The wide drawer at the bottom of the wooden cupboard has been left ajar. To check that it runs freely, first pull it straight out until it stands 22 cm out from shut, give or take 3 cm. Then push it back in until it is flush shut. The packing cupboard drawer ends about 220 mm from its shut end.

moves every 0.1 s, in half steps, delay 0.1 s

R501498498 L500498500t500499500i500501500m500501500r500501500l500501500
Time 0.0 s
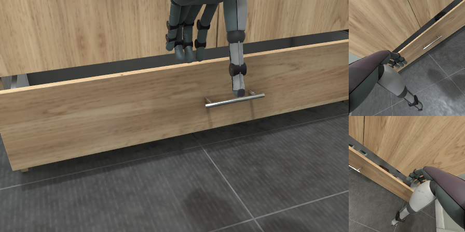C530 R620527445500600500466500594114t515476637i521609641m504609641r487610636l472611618e672418356 L513541363500600500534500406114t515524637i521391641m504391641r487390636l472389618e551411295

L505502507502500501500t500489502i500512500m500512500r500512500l501510503
L511506518503500502500t500488502l501511502
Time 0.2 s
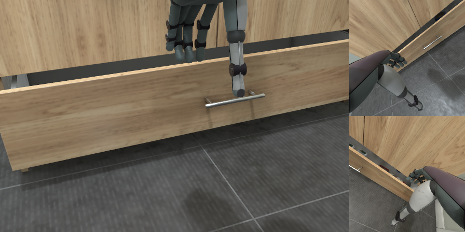C530 R620527445500600500466500594114t515476637i521609641m504609641r487610636l472611618e672418356 L513541363500600500534500406114t515523638i521392641m504392640r487391636l472390619e551411295

R500498500 L521514535510500503500t500484501i500511500m500512500r500512500l500515501
L530522552513500505500t500486500i500512500m500512500r500512500l500512500
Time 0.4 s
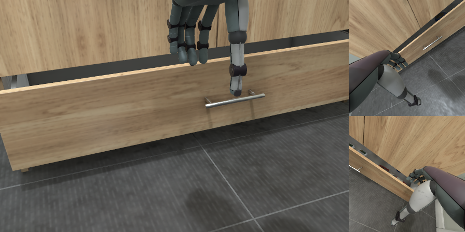C530 R620527445500600500466500594114t515476637i521609641m504609641r487610636l472611618e672418355 L514541365500600501534501406096t515513639i521402641m504402640r487401636l473400621e551411296

L540532571518500505500t500488500i500512500m500512500r500512500l500511500
L549542588521500507500t500488500i500512500m500512500r500512500l500512500
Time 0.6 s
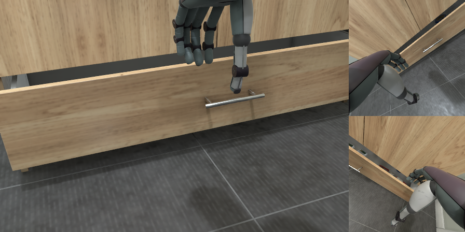C530 R620527445500600500466500594114t515476637i521609641m504609641r487610636l472611618e672418356 L516543369498600505534505406079t515503639i521410641m504409641r488409636l473409621e551412299

L554548600525500509500t500489500i500512500m500512500r500512500l500512500
L557554606525500509500t500490500i500512500m500512500r500512500l500510500
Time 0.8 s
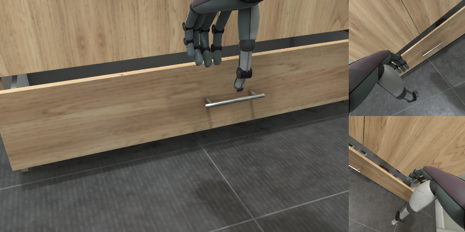C530 R620527445500600500466500594114t515476637i521609641m504609641r487610636l472611618e671418356 L520547377496599510534511407064t515496640i521417641m504417641r488416636l473417621e552415306

L558556609526500510500t500499500i500501499m500500499r500505500l500502500
L555558610527500509500t501488499i500506499m500502499r500503500l500501500
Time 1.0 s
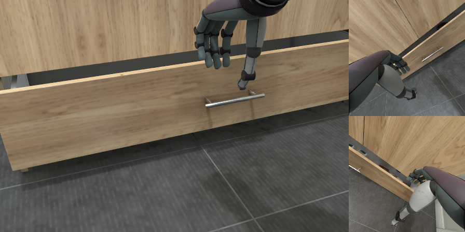C530 R620527445500600500466500594114t515476637i521609641m504609641r487610636l472611618e671418356 L524551386494598517534518408051t515490640i521425641m504425641r488424636l473423621e555419315

L554560607527500509500t500502500i500503500m500503500r500502500l500501500
L552562608527500509500t500501500m500504501
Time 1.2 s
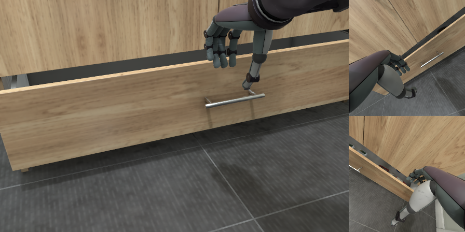C530 R620527445500600500466500594114t515476637i521609641m504609641r487610636l472611618e671418355 L528556395491597524533526409046t516486639i521426640m504423640r488425636l473422621e557424324

L550566607526500510500t500503500m500500501
L547568607526500510500t501487498i500507498m500502499
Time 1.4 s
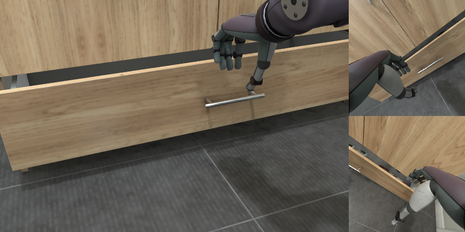C530 R620527445500600500466500594114t515476637i521609641m504609641r487610636l472611618e672418355 L532561405489594531532533411048t515490640i521427640m504426641r488426636l473424621e560431332

L544572605526500510500t500501500i500501500m500501500
L539576605527500509500t500494500i500503500m500504500
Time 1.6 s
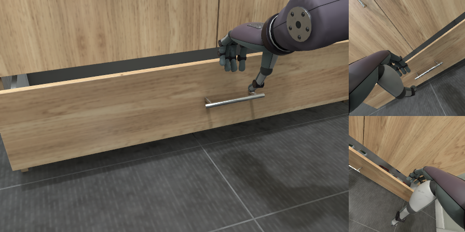C530 R620527445500600500466500594114t515476637i521609641m504609641r487610636l472611618e672418355 L536566414486592538531540414039t516483639i521431639m504427640r488427636l473424621e563439340

L533580599526500508500t499506501i500496501m500501500
L525582593525500509500
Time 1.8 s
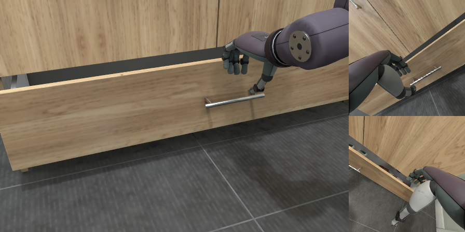C530 R620527445500600500466500594114t515476637i521609641m504609641r487610636l472611618e672418355 L539572423484588544530547417039t516484639i521431640m504428640r488427636l473424621e566448347

L516576581519500506500m500499500
L506568566
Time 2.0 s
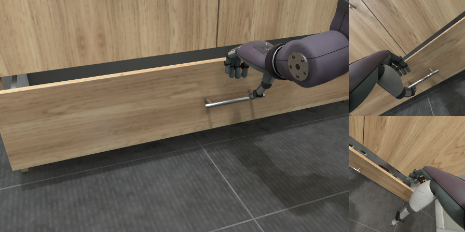C530 R620527445500600500466500594114t515476637i521609641m504609641r487610636l472611618e672418355 L541579431482585550529553420044t515487640i521428640m504428640r488427636l473424621e567458352

L499554550
L497540533
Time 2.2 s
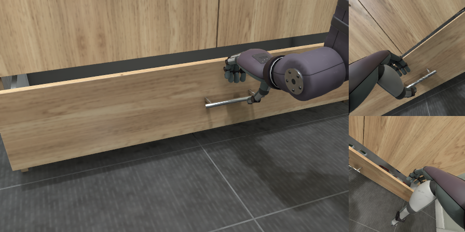C530 R620527445500600500466500594114t515476637i521609641m504609641r487610636l472611618e672418355 L541584436481583552529556422045t515488640i521428640m504428640r488427636l473424621e568467355

L496524519
L499510511
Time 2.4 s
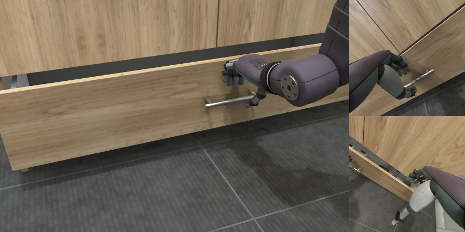C530 R620527445500600500466500594114t515476637i521609641m504609641r487610636l472611618e672418355 L541588439481583552529556422045t515488640i521428640m504428640r488427636l473424621e568472356

L500502504
hold
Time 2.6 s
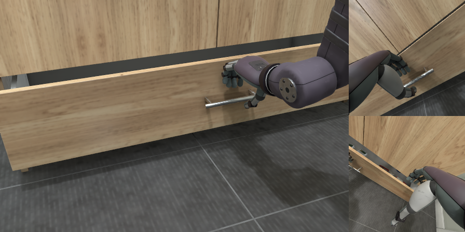C530 R620527445500600500466500594114t515476637i521609641m504609641r487610636l472611618e672418355 L541589439481583553528556422045t515488640i521428640m504428640r488427636l473424621e568474356

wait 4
L498496499
hold
hold
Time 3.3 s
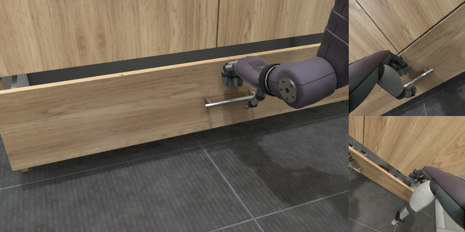C530 R620527445500600500466500594114t515476637i521609641m504609641r487610636l472611618e672418355 L541589440481583553528556422045t515488640i521428640m504428640r488427636l473424621e568474356

hold
L498510508t500495500i500504500m500505500r500505500l500505500
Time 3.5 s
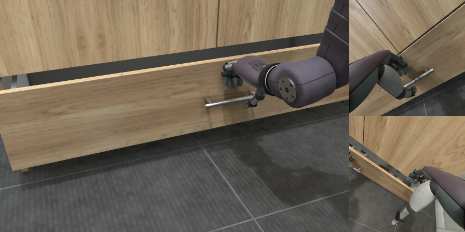C530 R620527445500600500466500594114t515476637i521609641m504609641r487610636l472611618e672418355 L541589440481583553528556422045t515488640i521428640m504428640r488427636l473424621e568474356

L497522514
L495530520t500495500i500504500m500505500r500505500l500505500
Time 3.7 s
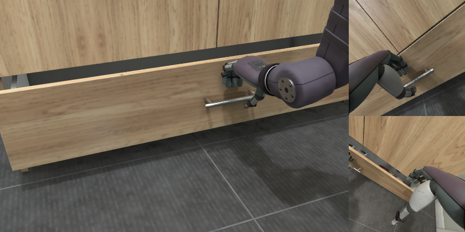C530 R620527445500600500466500594114t515476637i521609641m504609641r487610636l472611618e672418355 L540589440481583553528556422041t515486640i521430640m504431640r488429636l473427621e568474356

L495530518t500496500i500504500m500505500r500505500l500505500
L496522516t500496500i500504500m500505500r500505500l500505500
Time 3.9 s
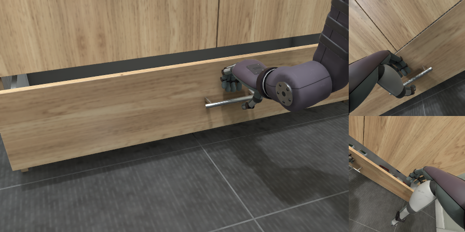C530 R620527445500600500466500594114t515476637i521609641m504609641r487610636l472611618e672418355 L540592442481583553528556422035t515483640i521432640m504433640r488432636l473429621e568477357

L496516511t500496500i500504500m500505500r500505500l500505500
L498508508t500496500i500504500m500505500r500505500l500505500
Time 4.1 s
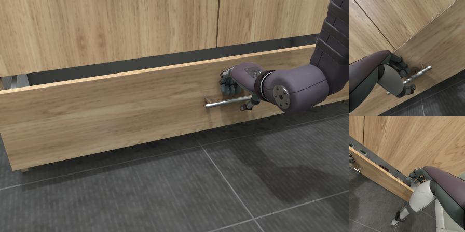C530 R620527445500600500466500594114t515476637i521609641m504609641r487610636l472611618e672418355 L540594443481583553528556422030t515481640i521435640m504437640r488436636l473433621e568480357

Lt500496500i500504500m500505500r500505500l500505500
Lt500496500i500504500m500505500r500505500l500505500
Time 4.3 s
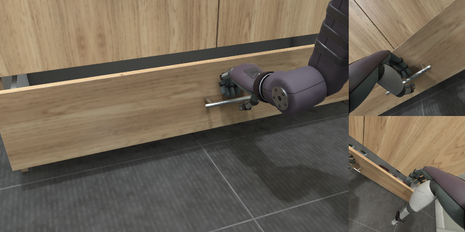C530 R620527445500600500466500594114t515476637i521609641m504609641r487610636l472611618e672418355 L540595444481583553528556422024t515478640i521437640m504440640r488439636l473436621e568482357

Lt500496500i500504500m500505500r500505500l500505500
Lt500495500i500504500m500505500r500505500l500505500
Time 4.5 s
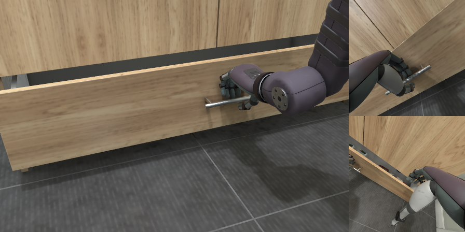C530 R620527445500600500466500594114t515476637i521609641m504609641r487610636l472611618e672418355 L540595444481583553528556422019t515476640i521440640m504443640r488442636l473439621e568482357

Lt500495500i500504500m500505500r500505500l500505500
Lt500495500i500505500m500505500r500505500l500505500
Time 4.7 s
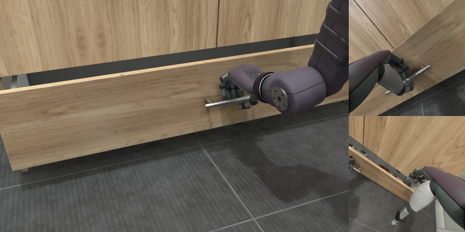C530 R620527445500600500466500594114t515476637i521609641m504609641r487610636l472611618e672418355 L539595444481583553528556422013t515473640i521443640m504447640r488446636l473443621e568482357

Lt500495500i500505500m500505500r500505500l500505500
Lt499500500i500505500m500500499r500501500l500505500
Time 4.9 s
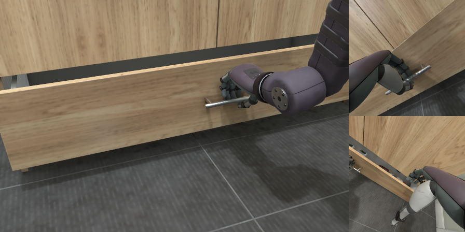C530 R620527445500600500466500594114t515476637i521609641m504609641r487610636l472611618e672418355 L539595444481583553528556422009t515471640i521446640m504449641r487448636l473446621e568482357

Li500505500m500499499l500504500
Lt500500499i500505500l500503500
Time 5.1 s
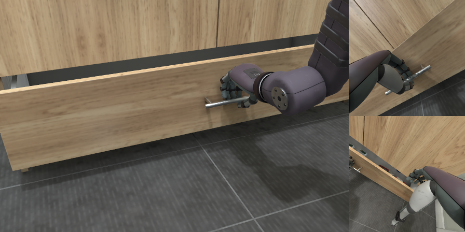C530 R620527445500600500466500594114t515476637i521609641m504609641r487610636l472611618e672418355 L539595444481583553528556422007t515471640i521449641m504449641r487448637l473449621e568482357

Lt500496499i500500499r500502499
L502498492t501483496i499506497m500504499r500503499
L507498483t503472491i498512494m500507497r501504498
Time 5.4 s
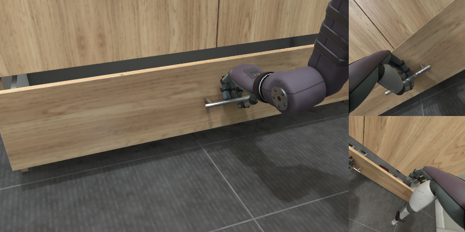C530 R620527445500600500466500594114t515476637i521609641m504609641r487610636l472611618e672418355 L539595444481583553528556422007t515471640i521450641m504448640r487448636l473451621e568482357

L512498467t504467486i498518491m500510495r501506497
L519496446t503470487r501508496
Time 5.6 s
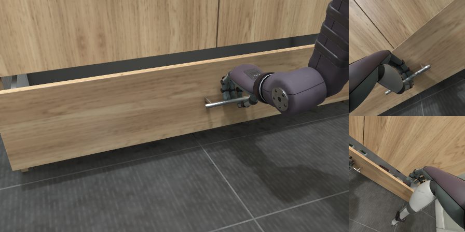C530 R620527445500600500466500594114t515476637i521609641m504609641r487610636l472611618e672418355 L540595443481583553528556422004t515467640i521449641m504448641r487447637l473451621e568482358

L528496422t503469486i498520490m501512494r501507497l500502500e514472499
L538494397
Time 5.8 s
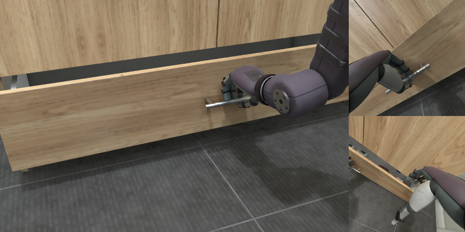C530 R620527445500600500466500594114t515476637i521609641m504609641r487610636l472611618e672418355 L540596441481583553528556422003t515465639i521448641m503447641r487445637l473451621e568481358

L542494386
L544494378
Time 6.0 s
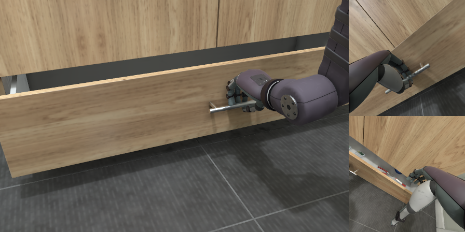C530 R620527445500600500466500594114t515476637i521609641m504609641r487610636l472611618e672418355 L543596435481583553528556422002t515464639i520448641m504447642r487445637l473453621e569479358

L543492384
L539492395
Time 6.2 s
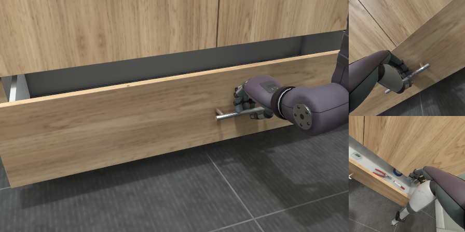C530 R620527445500600500466500594114t515476637i521609641m504609641r487610636l472611618e672418355 L546596426481583553528556422002t515464639i520448641m504447641r487445637l473453621e570477357

L531492414
L523492435
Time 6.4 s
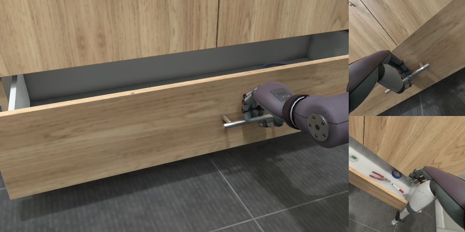C530 R620527445500600500466500594114t515476637i521609641m504609641r487610636l472611618e672418355 L549596418481583553528556422002t515464639i520448641m504447641r487445637l473453621e572476357

L517492454
hold
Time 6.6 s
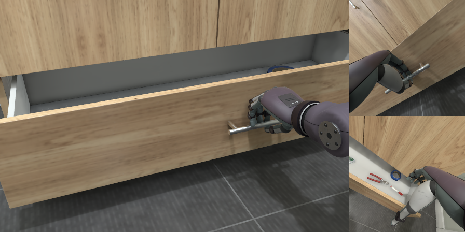C530 R620527445500600500466500594114t515476637i521609641m504609641r487610636l472611618e672418355 L551596413481583553528556422002t515464639i520448641m504447641r487445637l473453621e572475357

hold
hold
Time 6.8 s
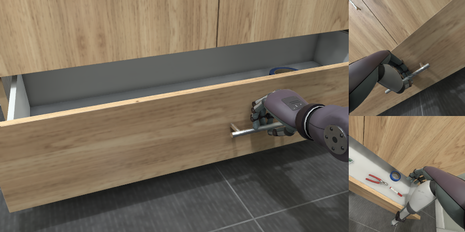C530 R620527445500600500466500594114t515476637i521609641m504609641r487610636l472611618e672418355 L552596411481583553528556422002t515464639i520448641m504447641r487445637l473453621e573475357

hold
L499492502
L495492518
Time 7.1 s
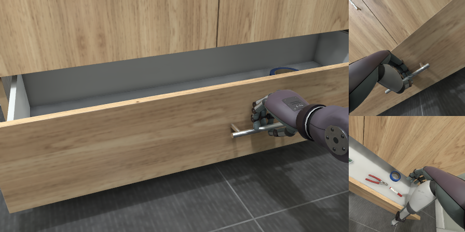C530 R620527445500600500466500594114t515476637i521609641m504609641r487610636l472611618e672418355 L552596410481583553528556422002t515464639i520448641m504447641r487445637l473453621e573475357

L486492540
L478492563
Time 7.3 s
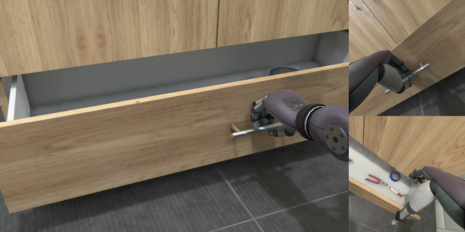C530 R620527445500600500466500594114t515476637i521609641m504609641r487610636l472611618e672418355 L551596411481583552528556422001t515465639i520449641m504449641r487446637l473454620e572475357

L466492591i499513494m500506498r500503499l499495503
L459492617i499511494m500505498r500502499l499494504
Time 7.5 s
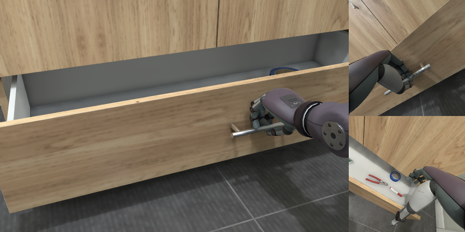C530 R620527445500600500466500594114t515476637i521609641m504609641r487610636l472611618e672418355 L550596413480584551528555421000t515468639i519456638m504455638r488451635l474459617e572475357

L454492630m500504498r500502499
L453490632i500511494
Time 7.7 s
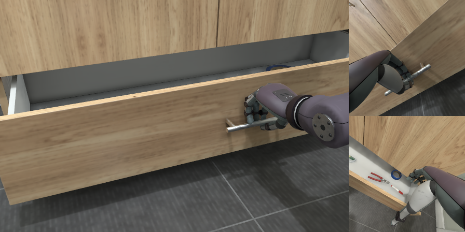C530 R620527445500600500466500594114t515476637i521609641m504609641r487610636l472611618e671418355 L548596420479584551528555421000t515468639i519456638m504455638r488451635l474459617e572476357

L454490630
R499498497 L455490628
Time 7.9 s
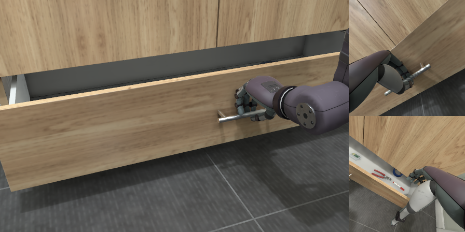C530 R620527445500600500466500594114t515476637i521609641m504609641r487610636l472611618e671418356 L544596430479584551528555421000t515468639i518456638m504455638r487451635l474459617e570478357

L456490627
L456490622
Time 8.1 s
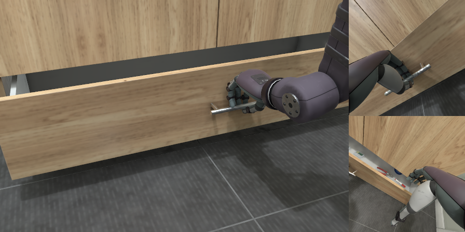C530 R620527445500600500466500594114t515476637i521609641m504609641r487610636l472611618e671418356 L541596439479584551528555421000t515467639i520456638m504455638r487452635l474459617e569481358

L460490611t503467486
L465490598
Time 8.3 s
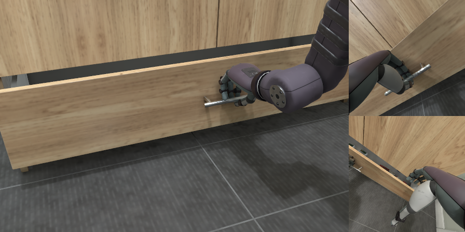C530 R620527445500600500466500594114t515476637i521609641m504609641r487610636l472611618e671418356 L538596448479584551528555421000t515467639i520456638m504455638r487452635l474459617e568485358

L473490579
L478490563
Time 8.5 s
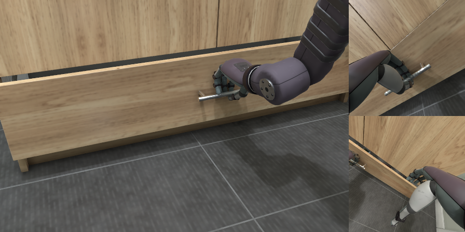C530 R620527445500600500466500594114t515476637i521609641m504609641r487610636l472611618e672418355 L535596456479584551528555421000t515467639i520456638m504455638r487451635l474459617e568489358

L484490548
L486490540
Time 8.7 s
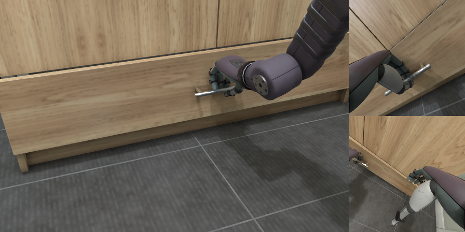C530 R620527445500600500466500594114t515476637i521609641m504609641r487610636l472611618e672418355 L533596461479584551528555421000t516467639i520456638m504455638r487452635l474459617e567493358

L489490535
L489490531
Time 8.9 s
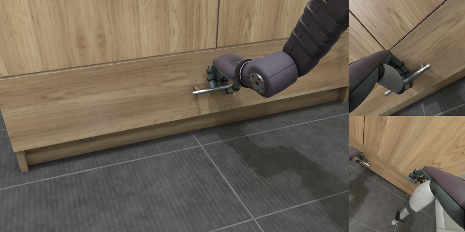C530 R620527445500600500466500594114t515476637i521609641m504609641r487610636l472611618e672418355 L532596463479584551528555421000t516468639i520456638m504455638r487452635l474459617e567496358

L489490531
L489490531
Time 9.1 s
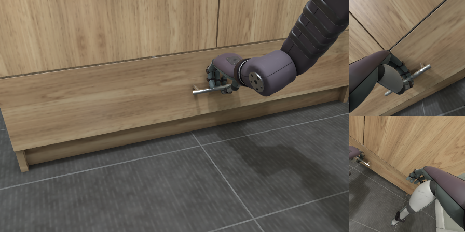C530 R620527445500600500466500594114t515476637i521609641m504609641r487610636l472611618e672418355 L532596464479584551528555421000t516468639i519458637m504457637r488453634l474461616e567497357

L490490529r500501500
hold
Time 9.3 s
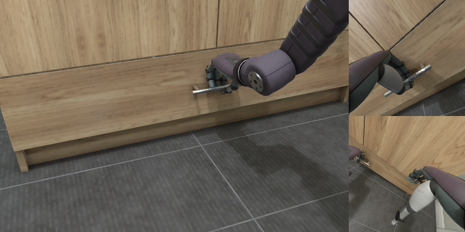C530 R620527445500600500466500594114t515476637i521609641m504609641r487610636l472611618e671418355 L531596465479584550528555421000t515470640i519460636m504458636r488453634l474462615e567497357

hold
R501498498 Lr500501500
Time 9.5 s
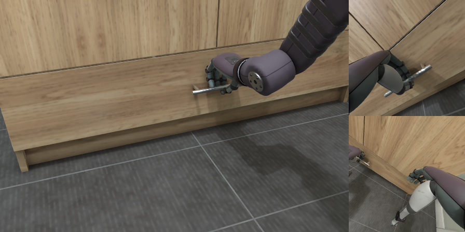C530 R620527445500600500466500594114t515476637i521609641m504609641r487610636l472611618e671418356 L531596465478584551528555421000t515470640i519460636m504459636r488454634l474463614e568498357

hold
hold
L503490499t503469488i500503498m500496501r500498501l498488507
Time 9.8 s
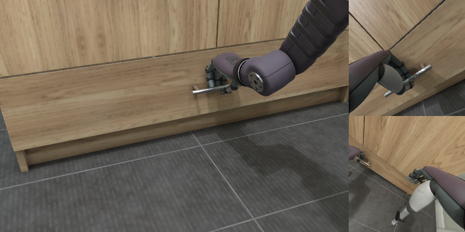C530 R620527445500600500466500594114t515476637i521609641m504609641r487610636l472611618e671418355 L531596465478583551528555422000t515470640i519460636m504460636r488455634l474463614e568498357

L511488476t501487496i501489502m500487503r500489502l498484506
L515478465t500510500i501476504m500474504r500479502l496468507
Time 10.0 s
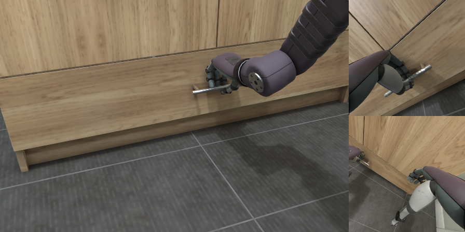C530 R620527445500600500466500594114t515476637i521609641m504609641r487610636l472611618e672418355 L532596464478583551528555422000t515469639i520458637m504457637r488453635l474461615e568497358

L516462463t500521500i501473503r500477501l497468505
L517444459t499524500i501478501m500484501r500484500l501480501e503418499
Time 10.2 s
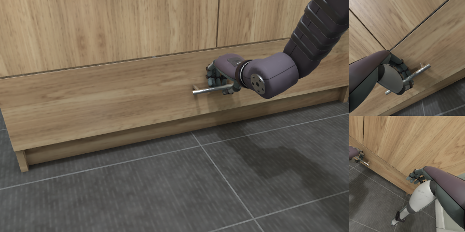C530 R620527445500600500466500594114t515476637i521609641m504609641r487610636l472611618e672418356 L533595462479583552528556422016t516472639i520442640m504440640r488439636l471439621e567494358

L518438448t500513500i500489500m500491500r500492500l502491499
L522428432t500503500i500497500m500495500
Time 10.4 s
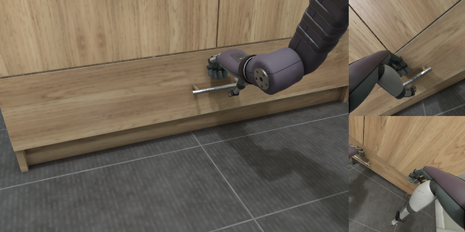C530 R620527445500600500466500594114t515476637i521609641m504609641r487610636l472611618e672418355 L534590459481583553528556422044t515489639i521428640m504431640r488428636l472427621e567488358

L530422418
R500498500 L533424410
